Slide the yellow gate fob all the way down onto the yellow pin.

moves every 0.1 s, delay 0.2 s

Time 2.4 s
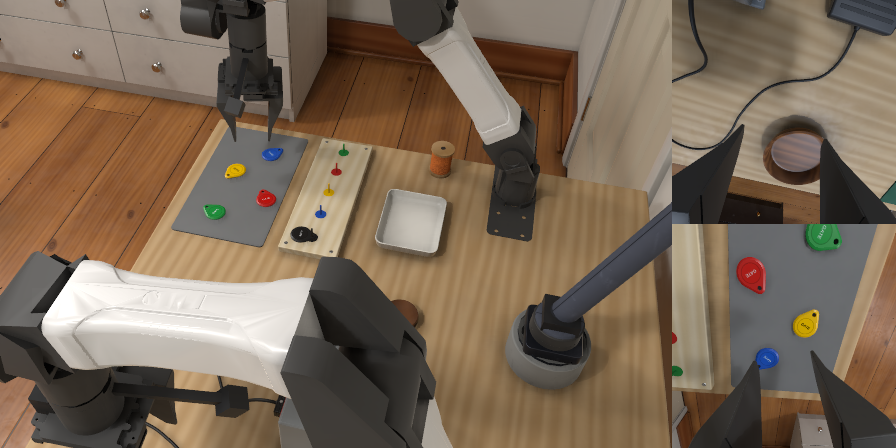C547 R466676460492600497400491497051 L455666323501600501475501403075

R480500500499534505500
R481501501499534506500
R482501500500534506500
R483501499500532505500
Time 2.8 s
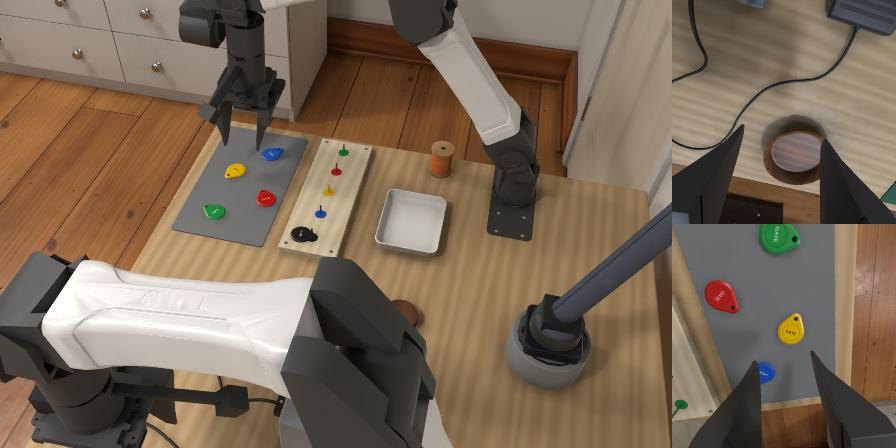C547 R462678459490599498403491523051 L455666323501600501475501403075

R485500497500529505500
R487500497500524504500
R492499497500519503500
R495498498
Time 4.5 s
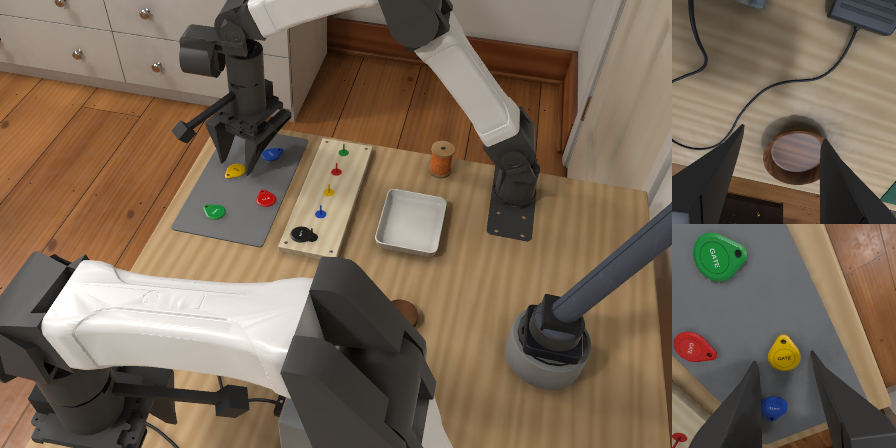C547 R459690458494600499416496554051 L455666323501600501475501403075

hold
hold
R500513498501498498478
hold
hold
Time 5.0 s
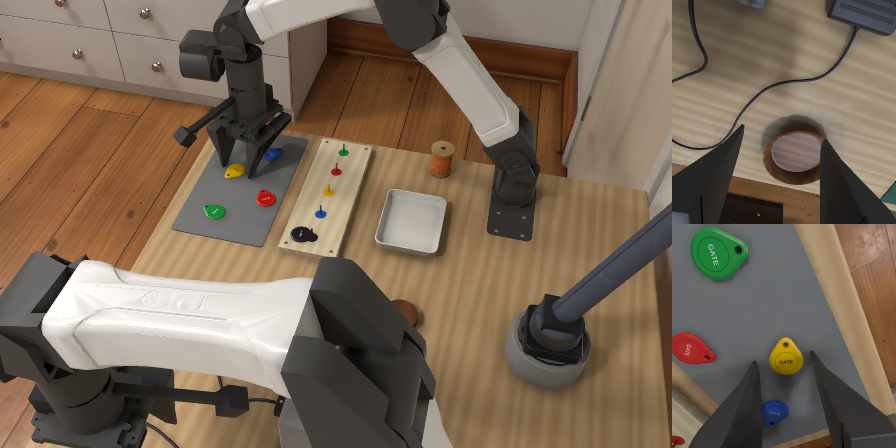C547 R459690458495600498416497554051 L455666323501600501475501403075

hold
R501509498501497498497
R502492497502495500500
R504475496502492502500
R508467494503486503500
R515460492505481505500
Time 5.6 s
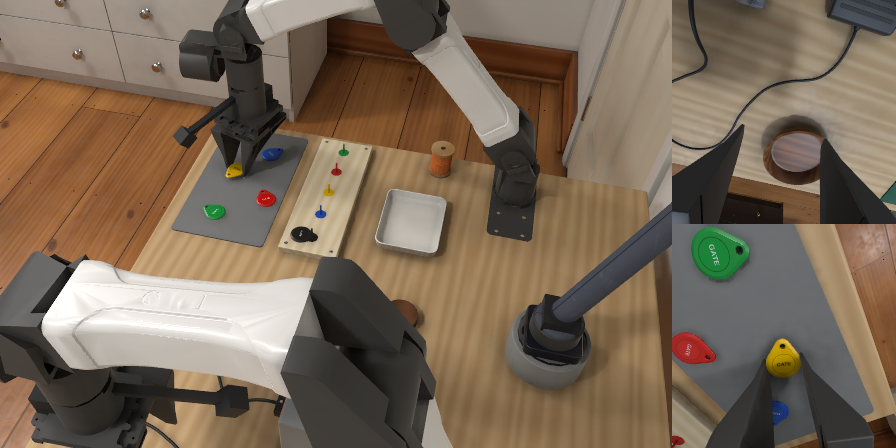C547 R459690457495600499415497553031 L455666323501600501475501403075

R527453489506476508500
R540451487507473510500
R557460484507471508500
R567473483507470507500
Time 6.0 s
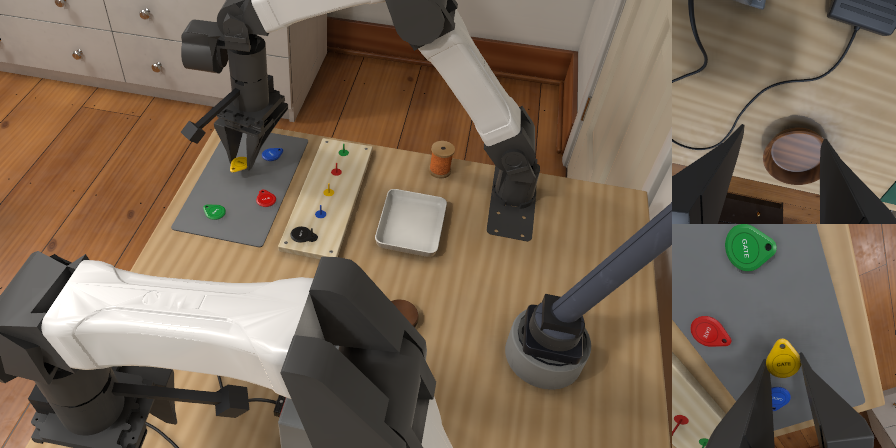C547 R462683456492600500410493543031 L455666323501600501475501403075

R570485483506471505500
R569493482506473505500
R558498485505477505500
R545502488504481505500
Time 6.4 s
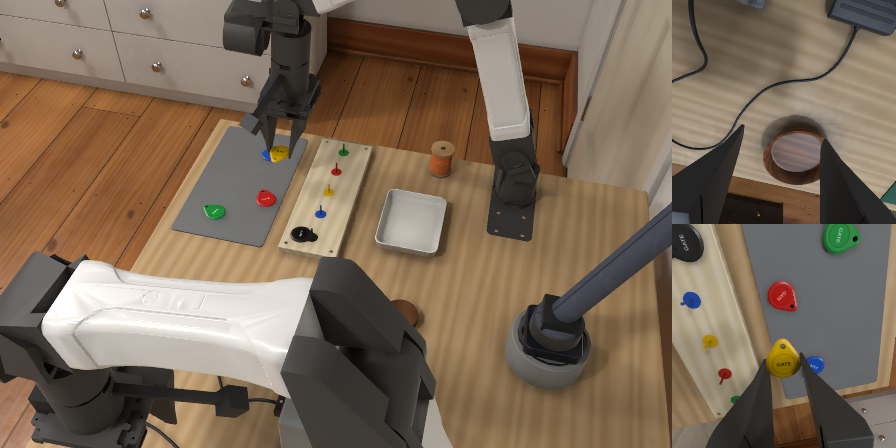C547 R481675451488599501403488522031 L455666323501600501475501403075

R532505491504486504500
R522509494503490502500
R514516496502493498500
R509520498501495496500
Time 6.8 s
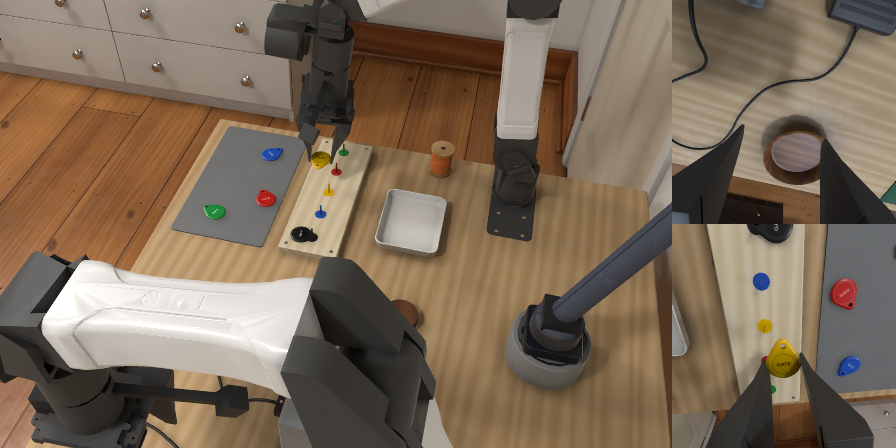C547 R496676447487599501401487506031 L455666323501600501475501403075

R505518499501497496500
R503516500500498496500
R503515500
hold
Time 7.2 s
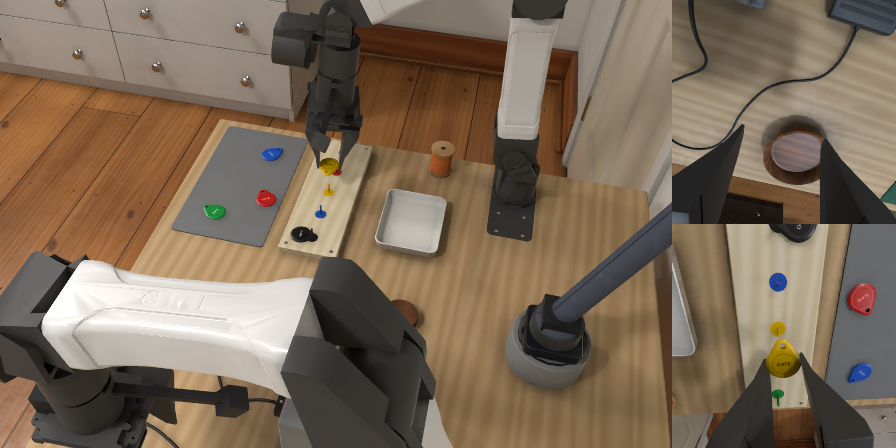C547 R497679447489599501401489504031 L455666323501600501475501403075

R503510500501498497500
R503508500
hold
R503508501501499498500
R502509502502502497500
R501511504502504496500
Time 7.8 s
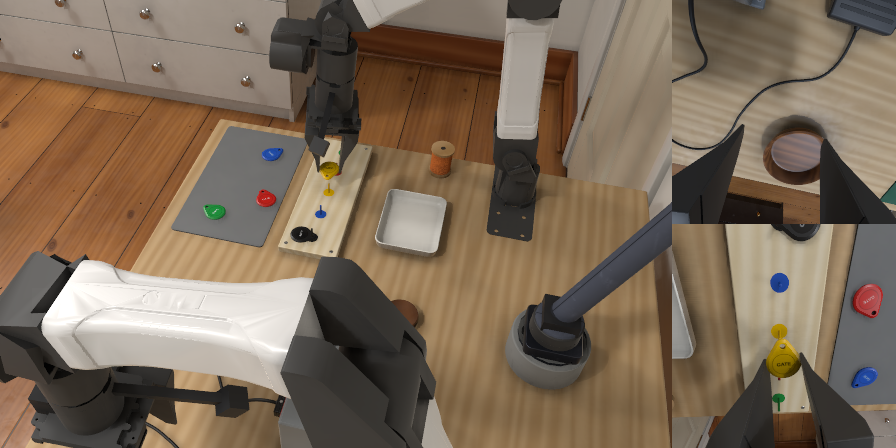C547 R498680447491600501401491503031 L455666323501600501475501403075

R501513503502504495500
R502514503501504495500
hold
hold
hold
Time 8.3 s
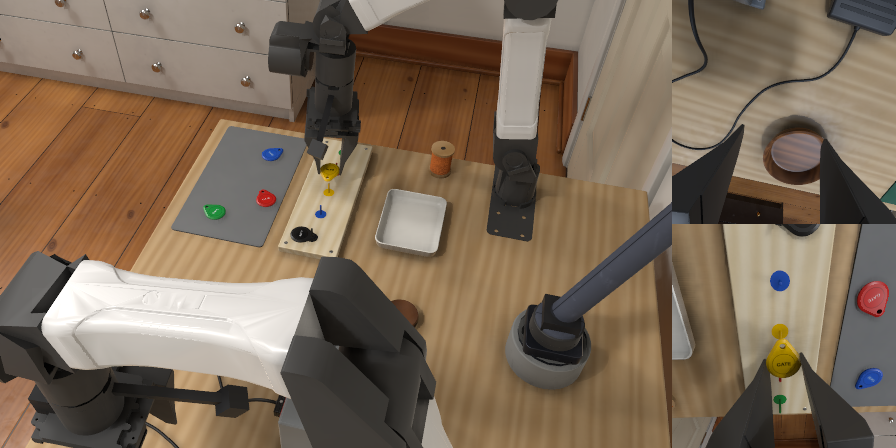C547 R498682447493600502400493505031 L455666323501600501475501403075

R501506501
R501508501501501497500
R501510500500500497500
R498513499499499497500
R496514498498498498500
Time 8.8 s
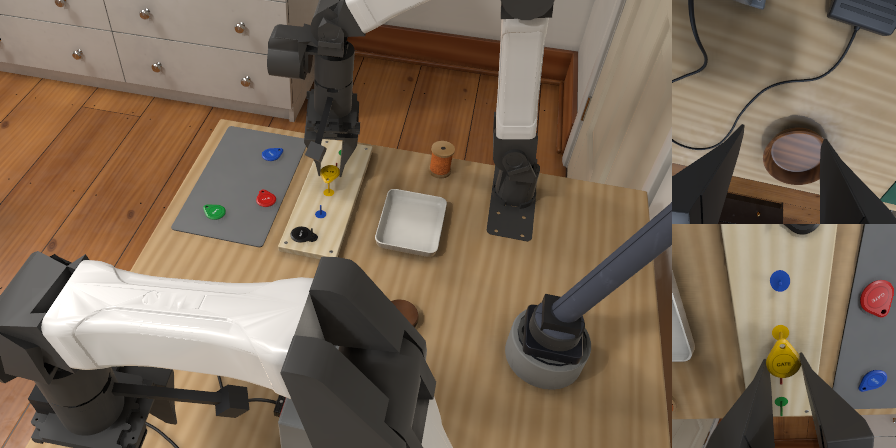C547 R498683447494600501400494506031 L455666323501600501475501403075

R496515499
R497515500497498500500
R499514501
R501515500497498501500
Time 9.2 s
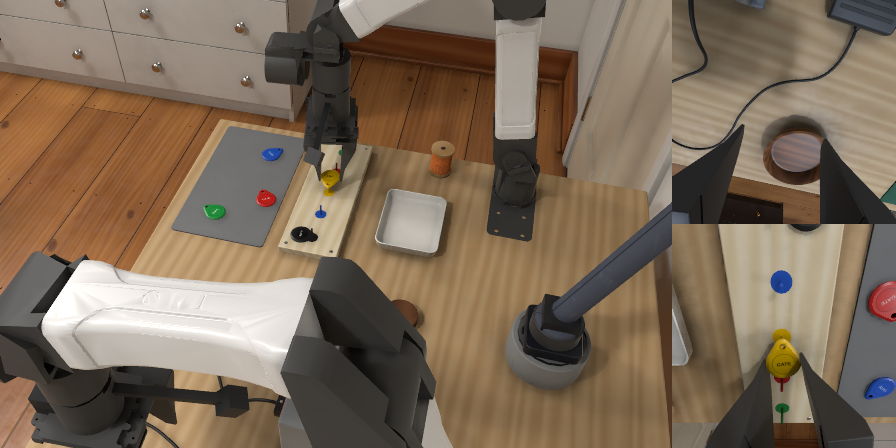C547 R498686447497600501400497506031 L455666323501600501475501403075

R502514500
R503513500
R503510499
hold
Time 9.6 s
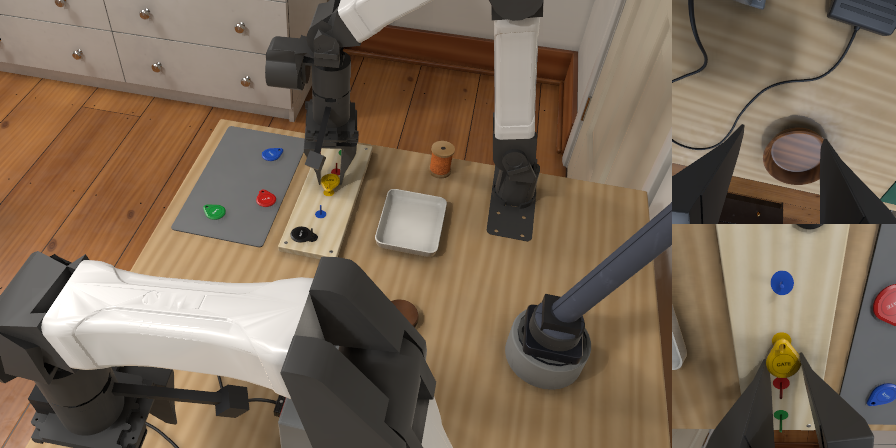C547 R498688448496600500400496505031 L455666323501600501475501403075

hold
R502507499498499499514
hold
hold
hold
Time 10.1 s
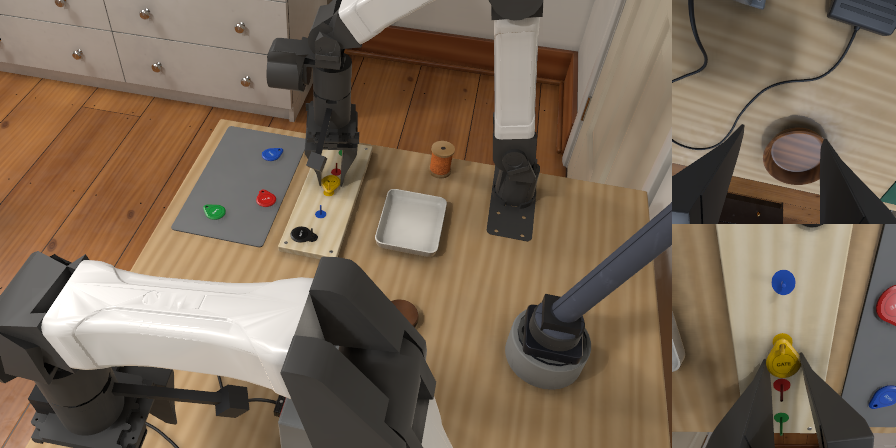C547 R497688448493600499400494505045 L455666323501600501475501403075

R507506499
R505500500499499500500
R505492500500499501500
R515486498500499499500
R524479496499499496500
R523469497499499494500
R516462498498499492530
R505457500498499493500
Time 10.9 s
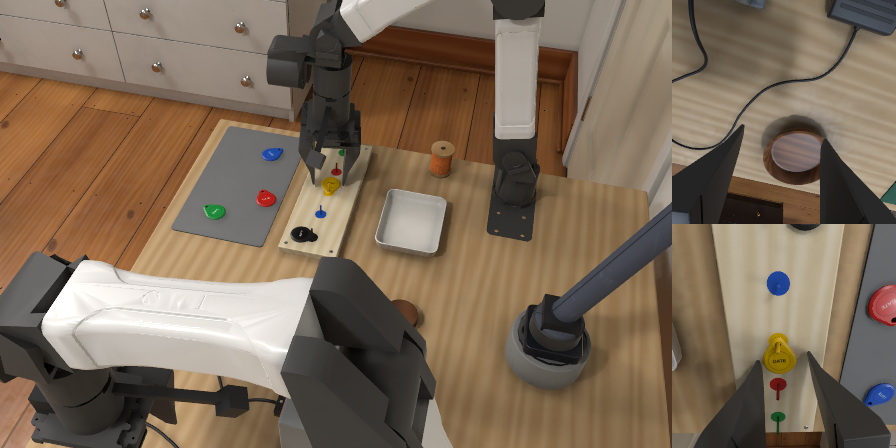C547 R498686448493600499400493505045 L455666323501600501475501403075

R492451503499499498500
R486456503500499501500
R490468503500500500500
R496481501
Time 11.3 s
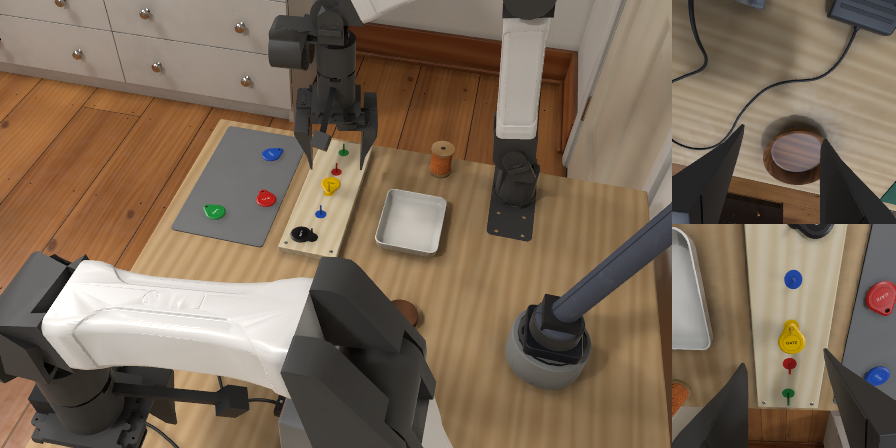C547 R498675448495600499400495504075 L455666323501600501475501403075

hold
R501497501499500497500
hold
hold
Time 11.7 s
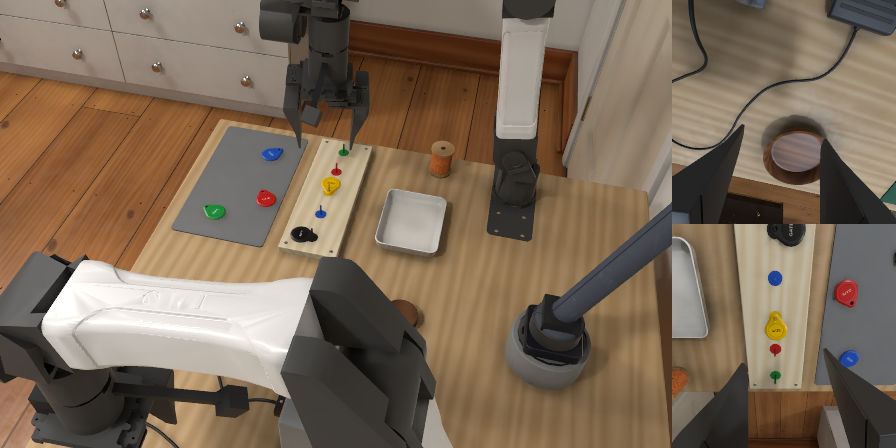C547 R496668448494600499400494504075 L455666323501600501475501403075

hold
hold
hold
hold
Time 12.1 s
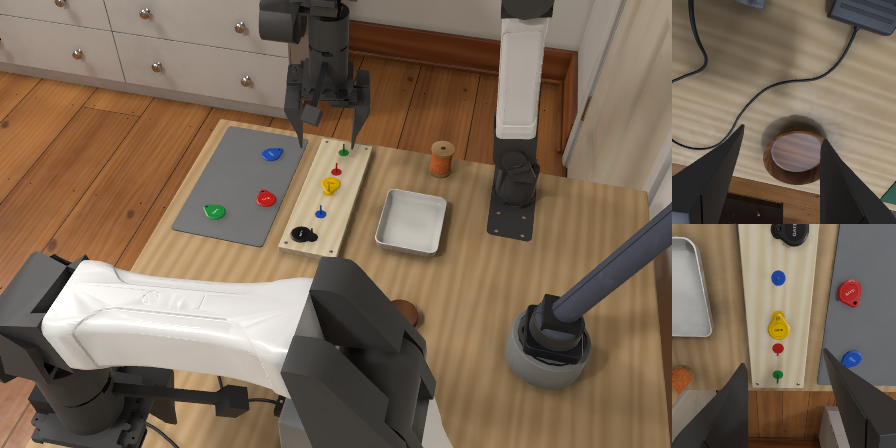C547 R497668448495600499400495504075 L455666323501600501475501403075

hold
hold
hold
hold
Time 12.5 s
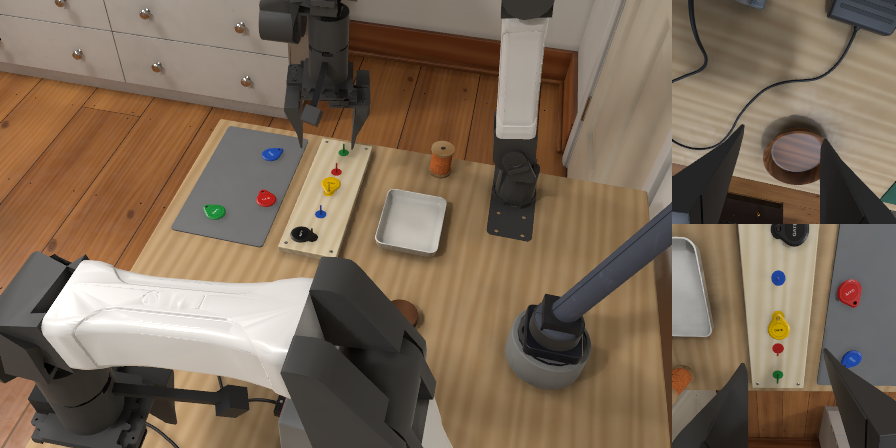C547 R497668448495600499400495504075 L455666323501600501475501403075

hold
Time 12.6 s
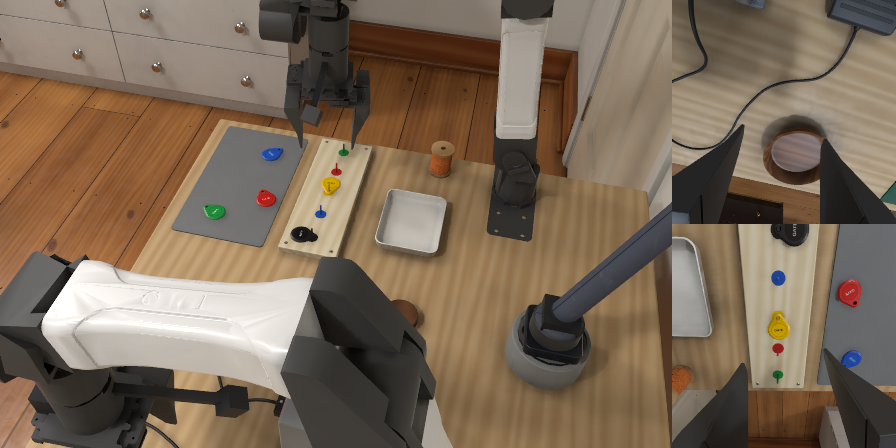C547 R497668448495600499400495504075 L455666323501600501475501403075

hold
hold
hold
hold
hold
hold
R499500501
done
